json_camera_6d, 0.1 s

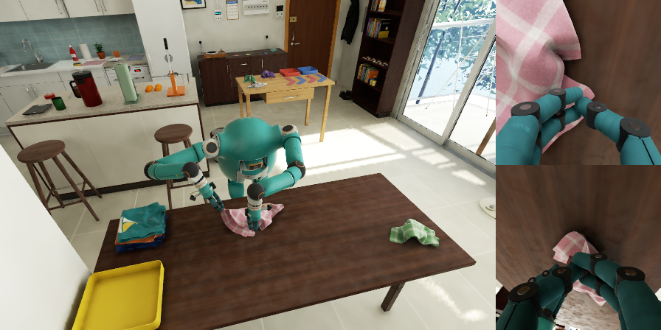R -130 204 1184, 50 78 38, -18 -33 92, 0, tips 0 -3 144, 12 2 146, -12 7 146. L 24 291 1179, -4 78 62, 27 61 -75, 0, tips 0 5 144, 12 -3 146, -12 -3 146. Base. Camera 959, -5 -82 -58
{"right": {"position": [-0.130, 0.204, 1.184], "rotation": [-0.846, 0.533, 0.023, -0.184, -0.333, 0.925], "gripper": 0.000, "thumb": [0.000, -0.003, 0.144], "index": [0.012, 0.002, 0.146], "middle": [-0.012, 0.007, 0.146]}, "left": {"position": [0.024, 0.291, 1.179], "rotation": [0.962, -0.141, 0.232, 0.269, 0.607, -0.748], "gripper": 0.000, "thumb": [0.000, 0.005, 0.144], "index": [0.012, -0.003, 0.146], "middle": [-0.012, -0.003, 0.146]}, "base": [0.000, 0.000, 0.000]}

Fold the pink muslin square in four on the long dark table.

{"right": {"position": [-0.130, 0.204, 1.184], "rotation": [-0.846, 0.533, 0.024, -0.184, -0.333, 0.925], "gripper": 0.000, "thumb": [0.000, 0.006, 0.140], "index": [0.012, -0.004, 0.143], "middle": [-0.012, -0.001, 0.143]}, "left": {"position": [0.022, 0.302, 1.183], "rotation": [0.963, -0.141, 0.232, 0.269, 0.607, -0.748], "gripper": 0.001, "thumb": [0.000, 0.003, 0.144], "index": [0.012, -0.001, 0.145], "middle": [-0.012, -0.002, 0.146]}, "base": [0.000, 0.000, 0.000]}
